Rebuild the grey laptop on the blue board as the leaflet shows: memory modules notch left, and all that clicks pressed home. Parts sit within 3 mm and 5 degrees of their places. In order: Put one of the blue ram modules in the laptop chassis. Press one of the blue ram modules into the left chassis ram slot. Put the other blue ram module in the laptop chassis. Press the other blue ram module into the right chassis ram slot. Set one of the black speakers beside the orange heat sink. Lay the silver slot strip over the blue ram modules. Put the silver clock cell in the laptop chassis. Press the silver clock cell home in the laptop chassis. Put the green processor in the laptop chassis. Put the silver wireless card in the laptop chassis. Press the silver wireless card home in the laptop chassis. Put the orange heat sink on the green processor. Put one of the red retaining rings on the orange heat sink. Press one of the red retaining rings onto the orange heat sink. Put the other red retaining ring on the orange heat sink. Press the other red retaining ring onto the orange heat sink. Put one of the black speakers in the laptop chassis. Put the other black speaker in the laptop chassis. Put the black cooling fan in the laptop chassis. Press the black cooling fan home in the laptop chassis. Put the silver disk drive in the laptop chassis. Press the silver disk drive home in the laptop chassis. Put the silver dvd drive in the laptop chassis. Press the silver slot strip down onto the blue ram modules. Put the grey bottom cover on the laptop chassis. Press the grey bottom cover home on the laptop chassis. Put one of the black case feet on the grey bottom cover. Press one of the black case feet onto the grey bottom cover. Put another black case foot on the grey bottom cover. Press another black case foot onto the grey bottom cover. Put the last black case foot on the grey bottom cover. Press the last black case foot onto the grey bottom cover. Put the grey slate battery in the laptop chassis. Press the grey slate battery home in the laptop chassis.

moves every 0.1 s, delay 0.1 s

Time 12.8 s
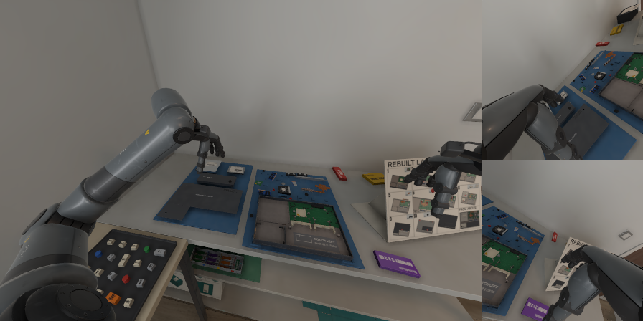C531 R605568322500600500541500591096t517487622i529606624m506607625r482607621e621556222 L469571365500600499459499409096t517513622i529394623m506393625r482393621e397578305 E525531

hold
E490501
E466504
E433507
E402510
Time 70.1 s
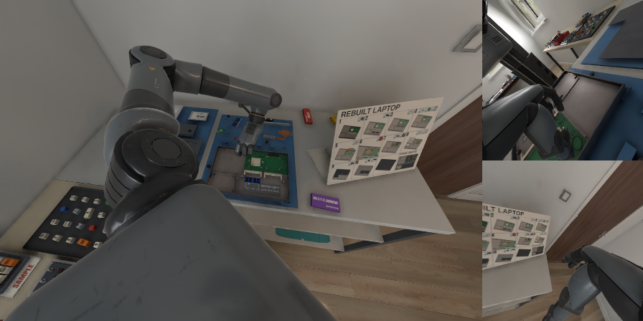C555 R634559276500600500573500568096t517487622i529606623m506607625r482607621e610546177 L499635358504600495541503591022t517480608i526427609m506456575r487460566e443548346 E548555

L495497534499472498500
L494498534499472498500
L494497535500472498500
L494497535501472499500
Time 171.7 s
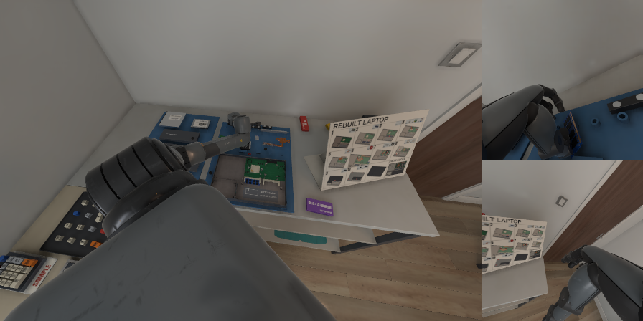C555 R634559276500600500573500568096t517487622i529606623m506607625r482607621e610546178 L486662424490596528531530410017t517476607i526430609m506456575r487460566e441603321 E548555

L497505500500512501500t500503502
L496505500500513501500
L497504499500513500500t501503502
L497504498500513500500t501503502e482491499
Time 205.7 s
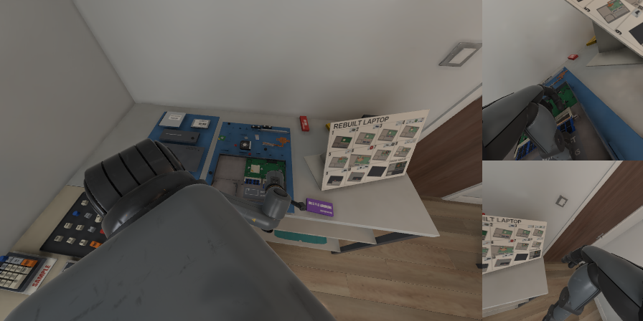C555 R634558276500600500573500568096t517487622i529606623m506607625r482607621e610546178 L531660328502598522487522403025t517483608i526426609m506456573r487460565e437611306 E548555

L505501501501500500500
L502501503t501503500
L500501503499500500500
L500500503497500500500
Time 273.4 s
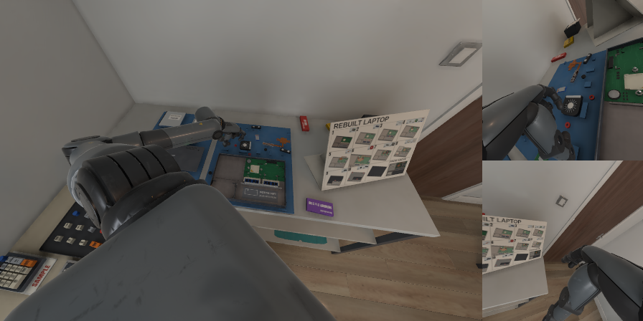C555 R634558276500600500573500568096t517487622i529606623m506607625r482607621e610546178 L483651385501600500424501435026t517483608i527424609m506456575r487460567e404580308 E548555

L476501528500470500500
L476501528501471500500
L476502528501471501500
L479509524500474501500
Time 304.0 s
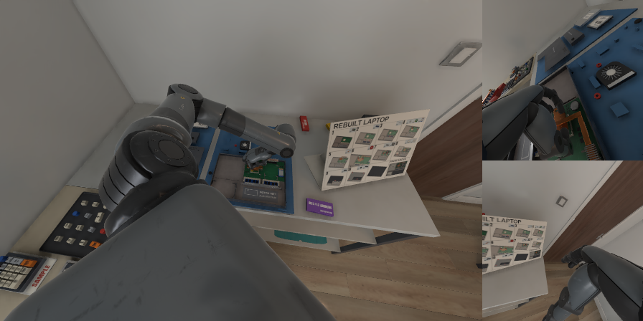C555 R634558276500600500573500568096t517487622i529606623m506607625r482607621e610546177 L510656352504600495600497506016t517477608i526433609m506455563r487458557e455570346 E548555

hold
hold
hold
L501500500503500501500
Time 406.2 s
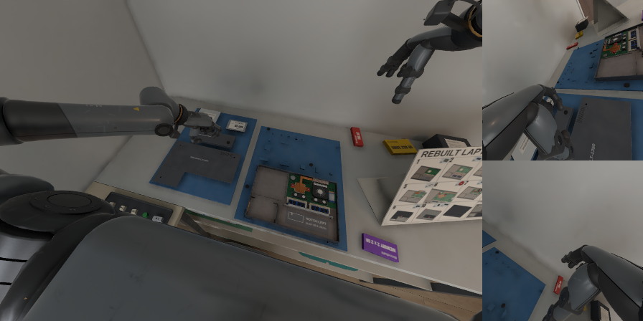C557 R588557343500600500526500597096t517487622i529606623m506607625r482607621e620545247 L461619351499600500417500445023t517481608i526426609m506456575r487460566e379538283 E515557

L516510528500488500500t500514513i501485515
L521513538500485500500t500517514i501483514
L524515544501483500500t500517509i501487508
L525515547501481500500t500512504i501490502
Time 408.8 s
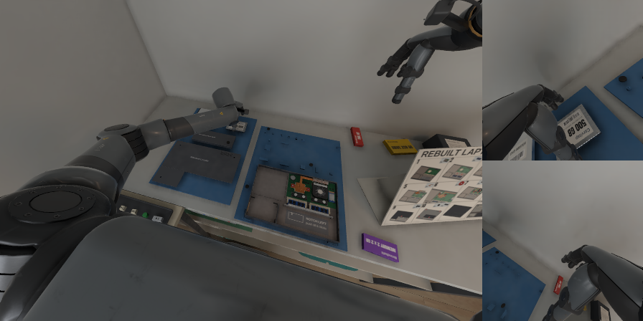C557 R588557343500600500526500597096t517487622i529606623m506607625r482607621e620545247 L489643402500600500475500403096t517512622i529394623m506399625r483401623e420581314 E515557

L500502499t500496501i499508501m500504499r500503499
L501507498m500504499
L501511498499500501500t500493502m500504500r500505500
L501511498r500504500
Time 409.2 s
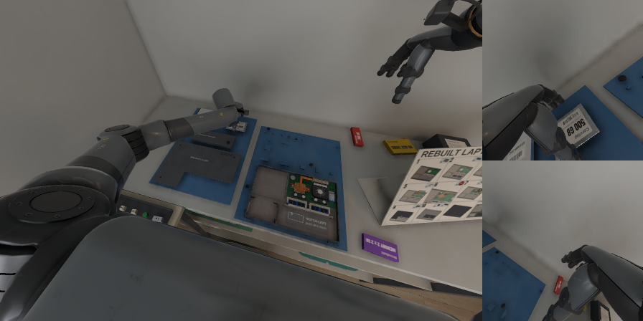C557 R588557343500600500526500597096t517487622i529606623m506607625r482607621e620545247 L489644402500600500475500403095t517510623i528400624m506397624r482398621e420582314 E515557

L500510499t500492502i500503501m500502501
L500510499t500498500i500501500m500502500
L500507500t500499501i500502501m500500499
L500503500t500494501i500504501m500501500
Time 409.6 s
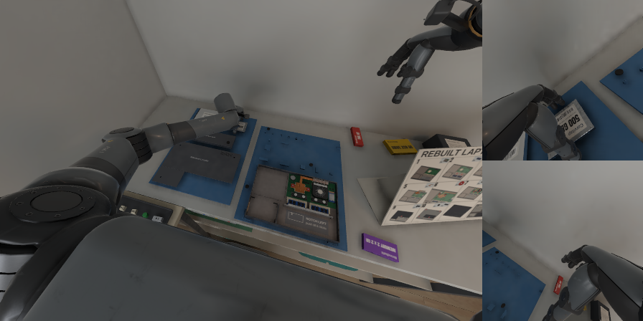C557 R588557343500600500526500597096t517487622i529606623m506607625r482607621e620545247 L489649401499600499475499403085t517503625i528403625m506399625r483402621e422584313 E515557

Lt500501499i500499500m500501500
Lt500499500i500501500r500504500
Lt500497500i500502500m500502500r500505500
Lt500499500i500503500m500504500r500505500
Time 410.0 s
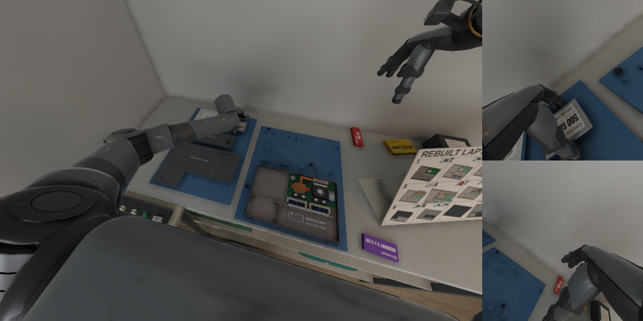C557 R588557343500600500526500597096t517487622i529606623m506607625r482607621e620545247 L489650401499600500475499403083t517502624i528404625m506400625r483402621e422584313 E515557

Lt500498499m500505500r501506500
Li500502499m500505500r501506500
Lt500498499i500502499m500505500r501506500
Lt500496500i500503500m500505500r501506500
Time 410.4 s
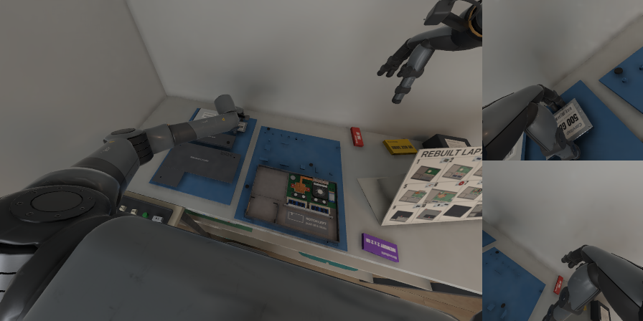C557 R588557343500600500526500597096t517487622i529606623m506607625r482607621e620545247 L489650401500600500475499403077t517499624i528408625m506405625r484410621e422584313 E515557

Lt500495500i500505500m500505500r501505500
Lt500495500i499506500m500505500r500505500
Lt499500500m500505500r500500501
Li500499500m500505500
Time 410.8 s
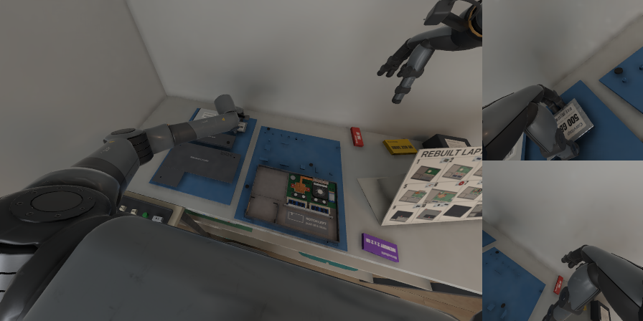C557 R588557343500600500526500597096t517487622i529606623m506607625r482607621e620545247 L489650401499600500475499403069t517496623i527412625m506411625r484415621e422584313 E515557

Lm500505500r500499500
Lt500498500i500501500m500500499
Lt501491500i500506500m500501499
Lt501484500i499509500m500503499r500502500
Lt501482500i499510500m500505500
hold
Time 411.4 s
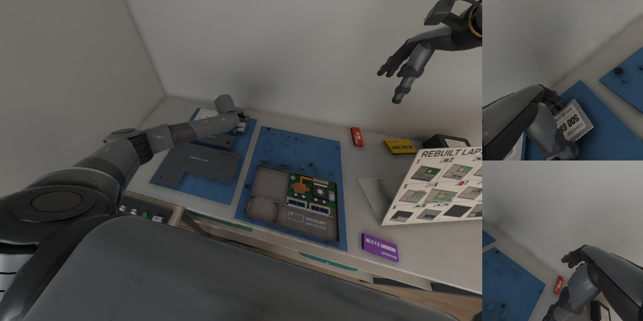C557 R588557343500600500526500597096t517487622i529606623m506607625r482607621e620545247 L489650401499600499475499403066t517496623i527413625m506414624r484414621e422584313 E515557

Lt501483500i499511500m500507500
hold
Lr500502500
Lm500506499r500502500
L500498500
L500491500
L500483500
L499477500
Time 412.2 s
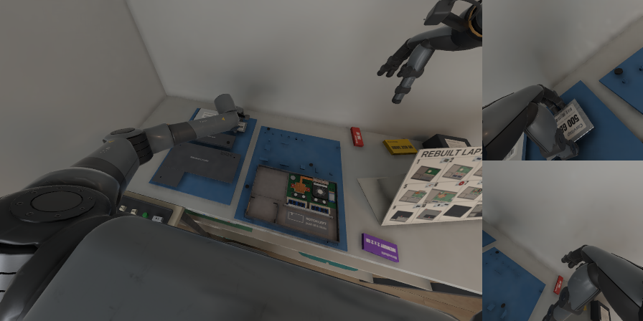C557 R588557343500600500526500597096t517487622i529606623m506607625r482607621e620545247 L489648401500600499475499403065t516496624i527414625m506415625r484415621e422583313 E515557

L500474498500501500500
L502473492500507500500
L503476483501513499500
L504486474501520499500e476488494
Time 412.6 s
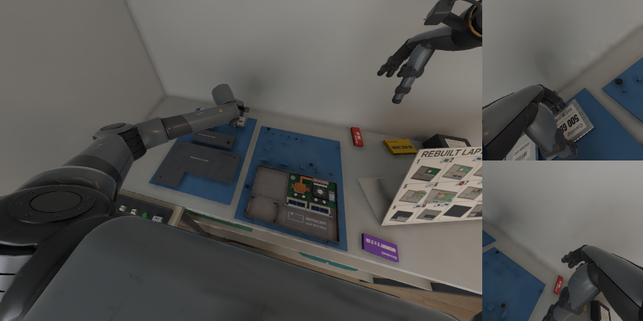C557 R588557343500600500526500597096t517487622i529606623m506607625r482607621e620545247 L490638400500600500470500405065t516496624i527414625m506415625r484415621e418580314 E515557

L506495468501526499500e476487493
L506500466501529499500
L506501466501529499500
L507500466501528498500
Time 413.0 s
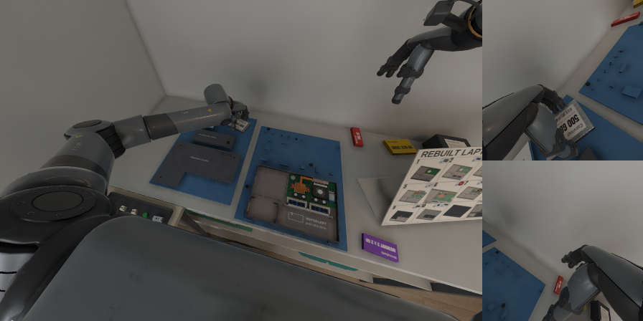C557 R588557343500600500526500597096t517487622i529606623m506607625r482607621e620545247 L492634387501600502438502422065t516496624i527414625m506415625r484415621e408575311 E515557

L507501466501529498500
L507501466501529499500
L507500467501528499500
L506500467500528499500
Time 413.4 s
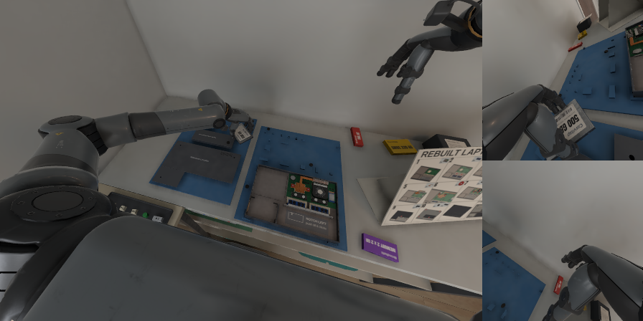C557 R588558343500600500526500597096t517487622i529606623m506607625r482607621e620545247 L496634372505600503411505455065t516496624i527414625m506415625r484415621e402569309 E515557

L507500466499529498500
L507500466499529498500
L507500466499529498500
L507500467499529499500
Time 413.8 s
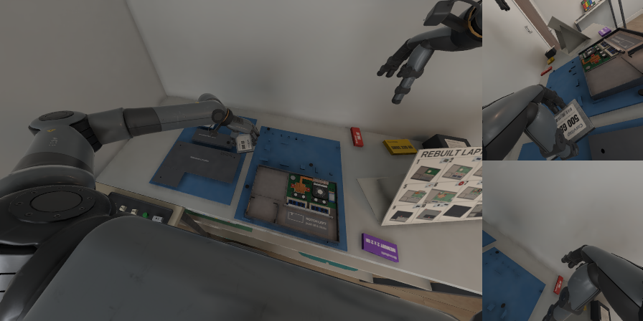C557 R588558343500600500526500597096t517487622i529606623m506607625r482607621e620545247 L499634357508600501400508497065t516496624i527414625m506415625r484415621e401567309 E515557

L507500467499529499500
L508500467499529498500
L508500467499529498500
L508500467499529499500
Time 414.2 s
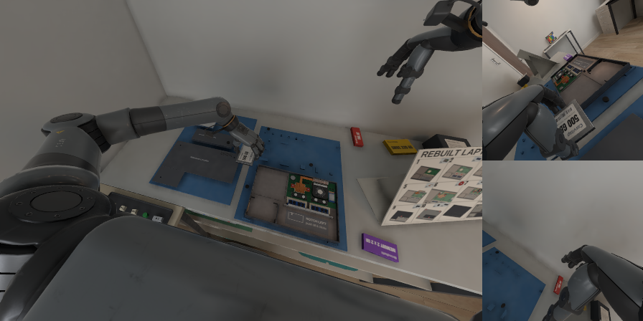C557 R588558343500600500526500597096t517487622i529606623m506607625r482607621e620545247 L502634343510599496409511540065t516496624i527414625m506415625r484415621e404570310 E515557

L507500467499529499500e517504509
L507500467498528499500e519503510
L508500467498528500500
L508500467498529500500
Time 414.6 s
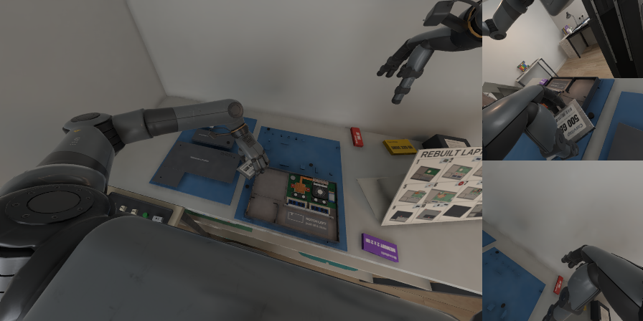C557 R588558343500600500526500597096t517487622i529606623m506607625r482607621e620545247 L505635328509599490435513575065t516496624i527414625m506415625r484415621e411572314 E515557

L507500467498529500500
L507500467498528500500
L508500466498528500500
L508499466498528500500
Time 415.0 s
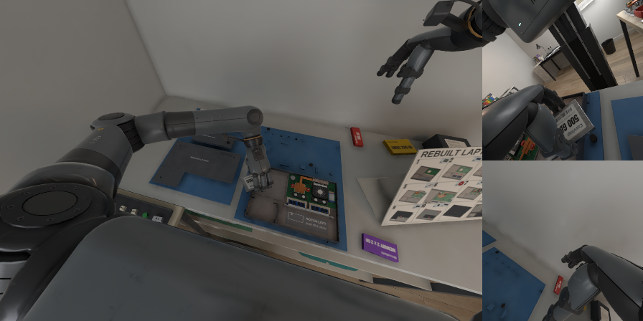C557 R588558343500600500526500597096t517487622i529606623m506607625r482607621e620545247 L508635313504599485473516595065t516496624i527414625m506415625r484415621e422575317 E515557

L508500467498528501500e531502507
L507505469498526500500
L507510472498523500500
L504514482499515500500
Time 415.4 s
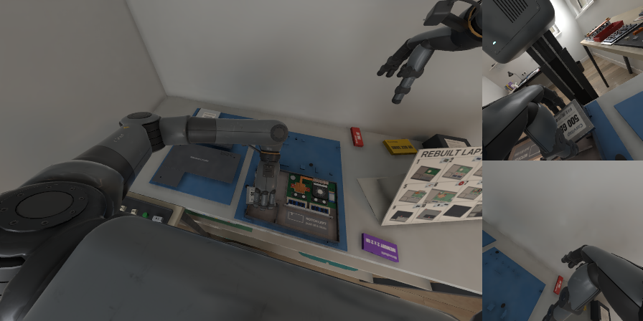C557 R588557343500600500526500597096t517487622i529606623m506607625r482607621e620545247 L511635298497598481515519597065t516496624i527414625m506415625r484415621e435577320 E515557

L501514493500507500500
L500509498
hold
hold
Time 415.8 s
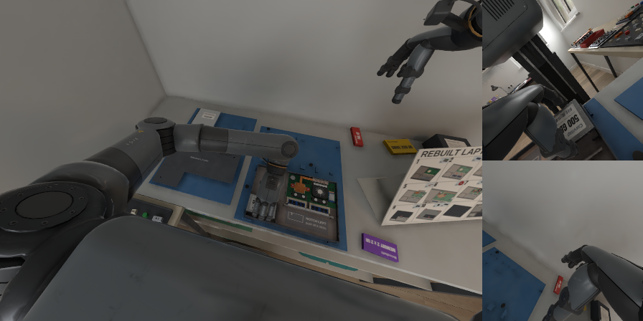C557 R588557343500600500526500597096t517487622i529606623m506607625r482607621e620545247 L512641293494598481529520594065t516496624i527414625m506415625r484415621e441580319 E515557

hold
hold
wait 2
L501502498
L502504497499499499500
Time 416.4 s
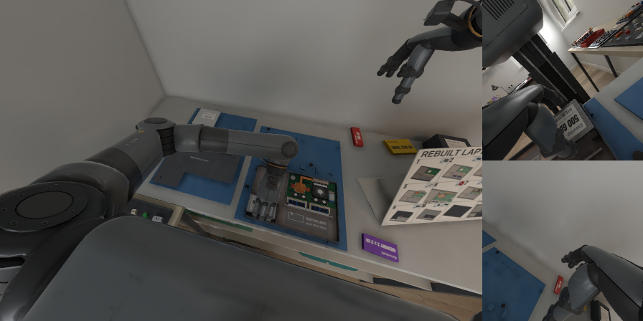C557 R588557343500600500526500597096t517487622i529606623m506607625r482607621e620545247 L513641293494598481529520594065t516496624i527414625m506415625r484415621e441580319 E515557

L502506497
L501507499
L500507500
L500506500
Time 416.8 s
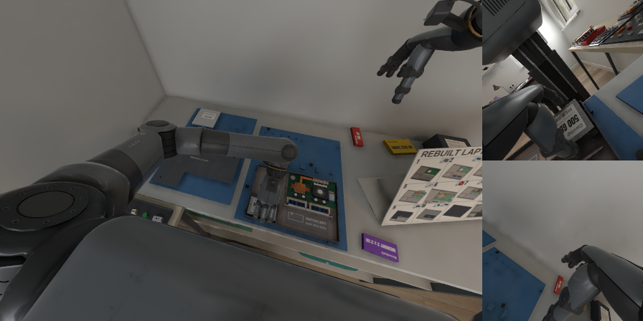C557 R588557343500600500526500597096t517487622i529606623m506607625r482607621e620545247 L513644292495598480528521594065t516496624i527414625m506415625r484415621e441582318 E515557

L500503501
L501501503
hold
hold
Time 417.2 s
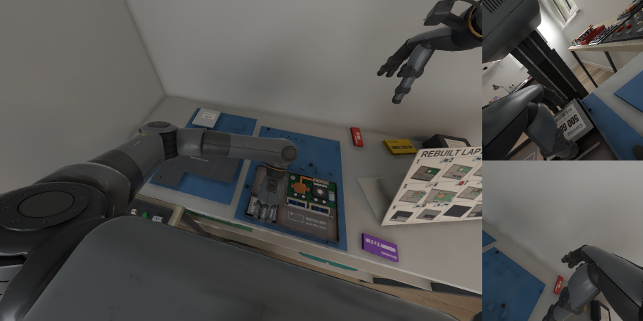C557 R588557343500600500526500597096t517487622i529606623m506607625r482607621e620545247 L513645293495598480528520594065t516496624i527414625m506414625r484415621e442583318 E515557

hold
Lt502487500i500507500m500504500
Lt501496500i500502500m500501500r500501500
Lt500501500i500499500m500499500r500499500
Lt500502500i500499500m500499500r500498500
Lt500502500i500498500m500498500r500498500
Lt500502500i500498500m500498500r500497500
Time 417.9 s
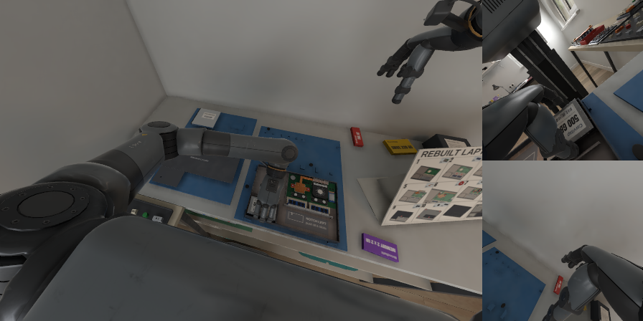C557 R588557343500600500526500597096t517487622i529606623m506607625r482607621e620545247 L514645293495598480528520594069t516498624i527412625m506413625r484413621e442582318 E515557

Lt500504500i500496500m500496500r500496500
Lt500505500i500497500m500497500
Lt500505500
Lt500506500
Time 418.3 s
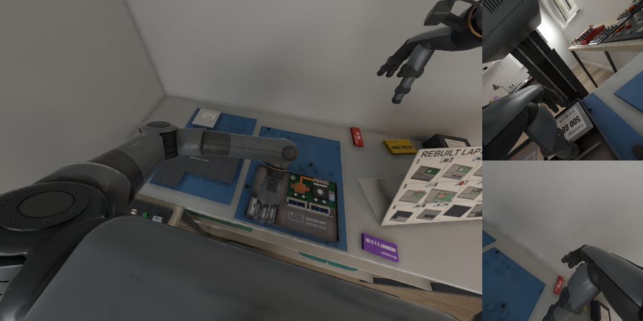C557 R588557343500600500526500597096t517487622i529606623m506607625r482607621e620545247 L514645293495598480528520594073t516498624i528409625m506409625r484410621e442582318 E515557

Lt500506499
hold
Lt499507499
Lt499507499
hold
L500499502t499508498
L500493502
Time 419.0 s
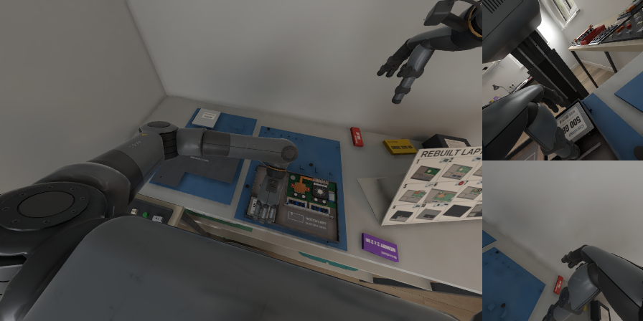C557 R588557343500600500526500597096t517487622i529606623m506607625r482607621e620545247 L514645293495598480528520594074t516499624i528409625m506409625r483409621e442583318 E515557

L500488499
L498491490503500499500
L495497481506500499500t501496501i500499500m500498500r500498500
L494501475508499499500t501494501e491497501
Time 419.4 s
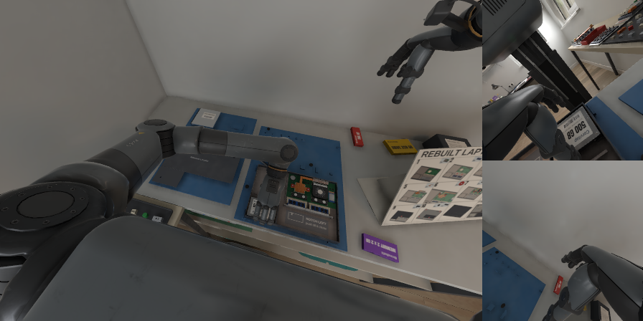C557 R588558343499600500526500597096t517487622i529606623m506607625r482607621e620545247 L513642290496599483528517594081t515506623i528409625m506409625r483409621e440581318 E515557

L495503476507499498500t501493501
L496506483505499499500
L498509490503499499500
L500510496
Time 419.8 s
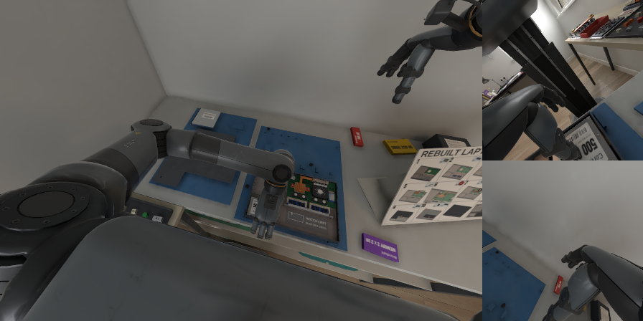C557 R588557343500600500526500597096t517487622i529606623m506607625r482607621e620545247 L511644282498600493527507596076t516500624i528408625m506407625r483408621e437581318 E515557

L499510499
L499514500
L499516501
Lt500497501
